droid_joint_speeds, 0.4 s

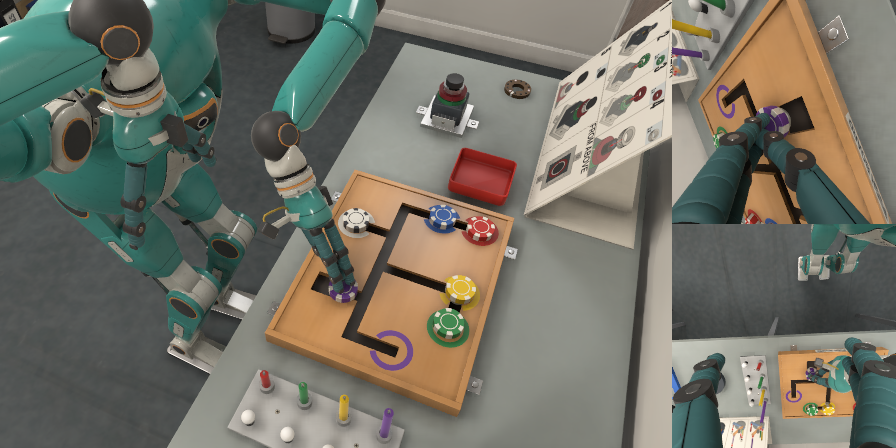R joints 26 124 36 116 -44 103 139, 324 -296 243, 0 0 -100, 0 100 0, 126, tips 0 -75 146, 12 74 147, -12 74 147. L joints 127 21 -89 94 -116 65 -99, 500 -191 22, 50 -29 -81, -70 41 -58, 0, tips 0 -25 139, 12 -24 157, -12 -23 157. Torso joints 394. Camera 689 -643 764, -23 57 -79, 92 38 0

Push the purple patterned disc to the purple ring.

[0.00, 0.00, 0.00, 0.00, 0.00, 0.00, 0.00, 0.00, 0.000, 0.000, 0.000, 0.000, 0.000, 0.000, 0.000, 0.000, 0.000, -0.03, -0.05, 0.01, -0.31, 0.09, -0.11, -0.27, 1.00, 0.000, 0.003, 0.001, 0.000, 0.002, -0.001, 0.000, 0.016, -0.005, 0.000]
